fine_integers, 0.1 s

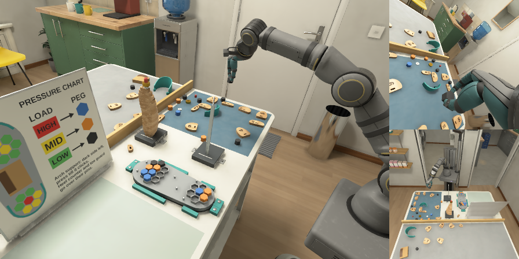R 653 -43 242, 0 0 -100, 79 -62 0, 9, tips 13 24 104, 13 53 106, 5 38 53. Base. Camera 183 695 596, 53 -62 -58, -73 -68 7
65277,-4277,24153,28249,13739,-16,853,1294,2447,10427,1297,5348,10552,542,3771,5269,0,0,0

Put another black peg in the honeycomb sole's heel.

65279,-4192,24194,28259,13736,8,0,1386,3560,10131,1455,4245,10237,541,3774,5260,1221,3590,998
